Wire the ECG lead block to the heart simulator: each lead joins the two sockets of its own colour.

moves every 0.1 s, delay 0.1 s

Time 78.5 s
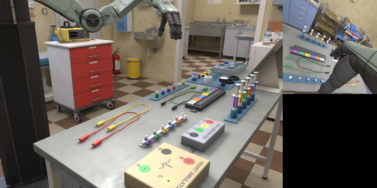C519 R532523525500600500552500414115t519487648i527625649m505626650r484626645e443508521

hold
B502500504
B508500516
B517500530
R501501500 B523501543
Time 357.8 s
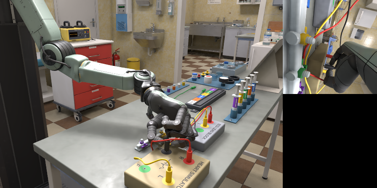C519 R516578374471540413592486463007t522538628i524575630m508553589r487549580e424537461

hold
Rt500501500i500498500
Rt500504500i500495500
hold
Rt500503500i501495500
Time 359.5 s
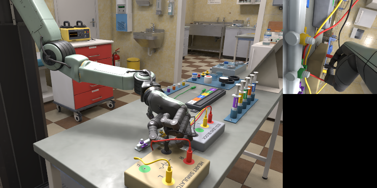C519 R516578374471540413592486463000t522544627i525568630m508553578r487550570e424537461

R499503500m500501498r500501498
R499505501
R498507501
R498509500
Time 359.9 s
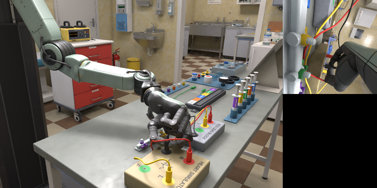C519 R516578374471540413592485463000t522544627i525568630m508554576r487551568e424537461

R498511500
R498511500
R497510500
R497512500
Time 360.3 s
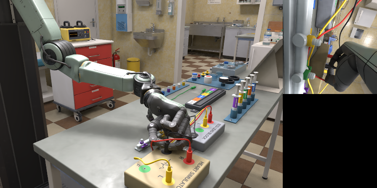C519 R516580374471540413592485463000t521544627i525568630m508554576r487551568e425537461

R498514500
R498514500
R498514500
R498514500
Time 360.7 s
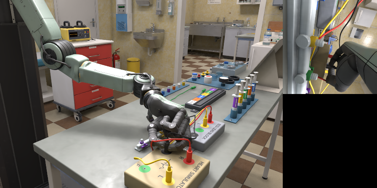C519 R516581374472540413591484463000t518545626i525568630m508554576r487551568e425537461

R498514500
R497514500
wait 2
R498509500
R498505500
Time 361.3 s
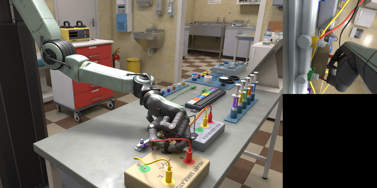C519 R516581374472541413592484463000t518545626i525568630m508554576r487551568e425537461

R499502500
R499499500
R500497500
R500497500
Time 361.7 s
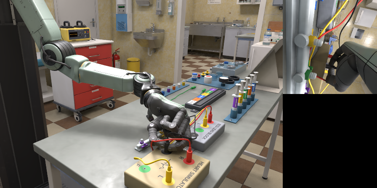C519 R516580374471541413592486463000t519545626i525568630m508554576r487551568e424537461

hold
R500499500
hold
hold
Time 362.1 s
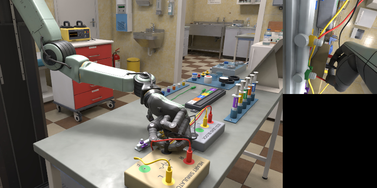C519 R516580374471540413592486463000t520545626i525568630m508554576r487551568e424537461

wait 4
Rt506521489i504478486m500500501
Rt504510495i501489493m500499506r500499505
Rt503497501i499503499m500501509r500499506
Rt503493502i499508500m500499511r500497509
Rt503492502i499508500r500498508
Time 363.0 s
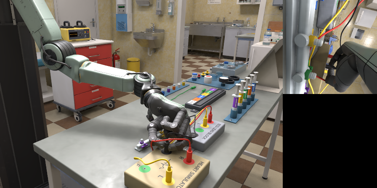C519 R516580374471540413592486463001t521542627i524570630m508553583r487550573e424537461

Rt501494502i499506501m500499505
Rt500498501i500501501
Rt500501500
Ri500499500m500501501
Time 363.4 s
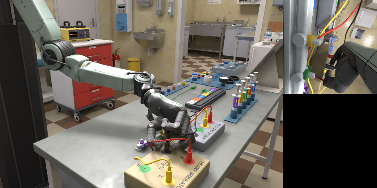C519 R516580374471540413592486463009t523536629i524577631m508552590r487548580e424537461

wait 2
R500500500
R500500501
R500499502
R501499505m500500499
R502499509
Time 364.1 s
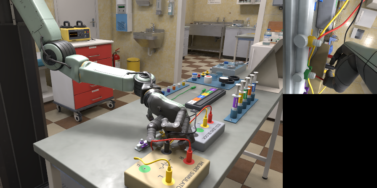C519 R516580375471540413592486463009t523537629i523576631m508553590r487548580e424537461

R503497513
R503495516
R501491518
R497486518
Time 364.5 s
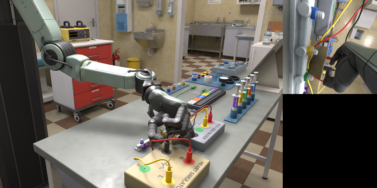C519 R517578381471540413592486463009t523537629i523576631m508553590r487548580e423538464

R494480516
R493475513
R493472509
R493473506
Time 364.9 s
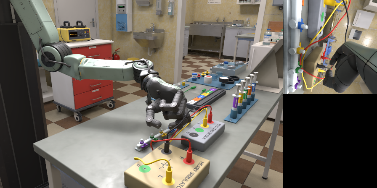C519 R515569388471540413592486463009t523537629i523576631m508553590r487548580e418541467

R495479503
R497487502
R500493501
hold
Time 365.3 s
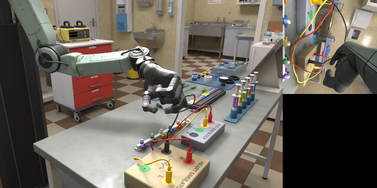C519 R513561389471540413592486463009t523537629i523576631m508553590r487548580e416541468

hold
Ri500500499
hold
hold
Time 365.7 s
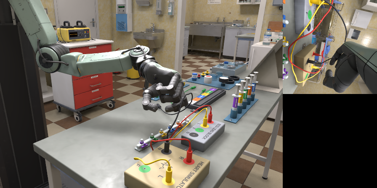C519 R513561389471540413592486463008t523537629i524576630m508553590r487548580e417541468

hold
R497499501502500501500
R495499503505499503500
R495500505508498506500i500500501
R496500505511498508500
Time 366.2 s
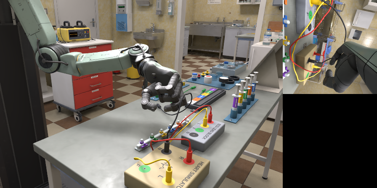C519 R511561390470544415593491463008t523537629i524576630m508553590r487548580e416541468

R496500505513498509500
R496500505514497509500
R495501505515497510500
R494501505515498510500
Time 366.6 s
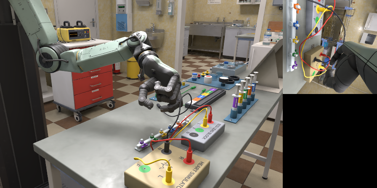C519 R509561393467555423594511468009t523537629i524576631m508553590r487548580e419540465

R495501506515498510500
R494503507514498510500
R493503509512498508500
R491503510509499506500
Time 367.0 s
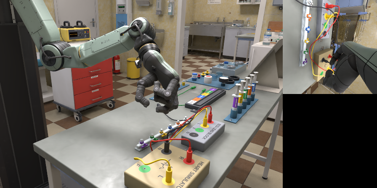C519 R506563396460565435592532476009t523537629i524576631m508553590r487548580e423538462

R492502509505500503500
R494502507
R496502504
hold
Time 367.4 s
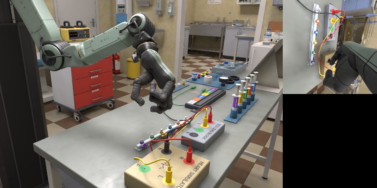C519 R503564400458567439591537479009t523537629i524576631m508553590r487548580e422538463

hold
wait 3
R500501500
hold
hold
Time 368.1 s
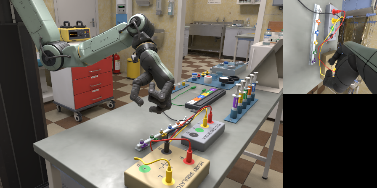C519 R503564400458567439590537478009t523537629i524576631m508553590r487548580e422538463

hold
R499500508501499500500
R498500516502499499500
R497500526504498499500
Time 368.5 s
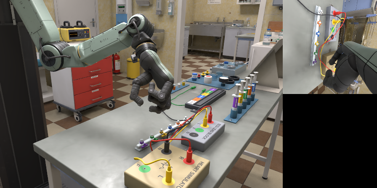C519 R503565404459568439591536480009t523537629i524576631m508553590r487548580e421539464

R497500534506497498500
R500502541510496497500
R502503545514495497500
R505503544516495496500
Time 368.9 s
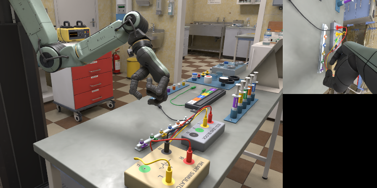C519 R503566422466578447593535491009t523537629i524576631m508553590r487548580e417541468

R508505541517495495500
R510506538519495495500
R511505535520495495500
R512506532521495494500
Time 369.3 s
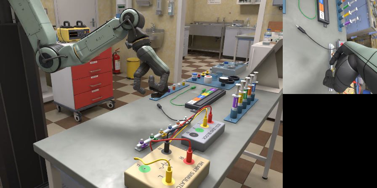C519 R507568440475591467596528507009t523537629i524576631m508553590r487548580e416541468

R513507530522496494500
R513508528522497494500
R513509526523497494500
R513512523523497494500
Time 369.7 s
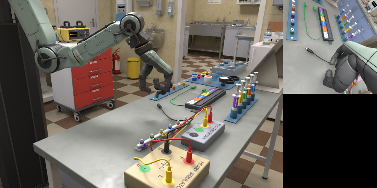C519 R513572454484599497597516520009t523537629i524576631m508553590r487548580e416541466

R514513522523498493500
R513515519521499494500
R511517517519500495500
R509519514514501496500
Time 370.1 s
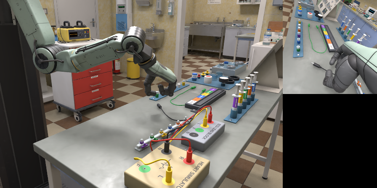C519 R518579464492596527597501525009t523537629i524576631m508553590r487548580e415541464

R506520512509501498500
R503516508
R501512505501500499500
R500506503
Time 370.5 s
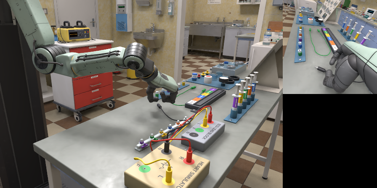C519 R520586469493593535597498525009t523537629i524576631m508553590r487548580e415542464

hold
hold
hold
R500505503500501500500
R499510506501502500500
